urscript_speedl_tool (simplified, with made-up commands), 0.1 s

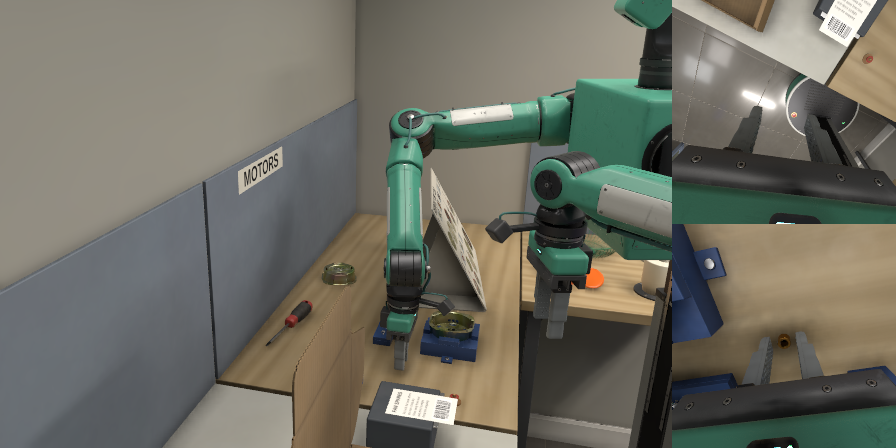R 141 705 1173, 0 100 0, -27 0 -96, 28. L 308 425 819, 0 100 0, -1 0 100, 51. Base. Camera 1563, 0 32 95, 100 0 0

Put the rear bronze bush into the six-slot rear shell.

right: speedl(in_tool([0.000, 0.000, 0.000, 0.00, 0.00, 0.00]), a=5)
right: rq_move(190)
left: speedl(in_tool([0.000, 0.000, 0.000, 0.00, 0.00, 0.00]), a=5)
left: rq_move(138)
set_base([0.000, 0.000, 0.00])
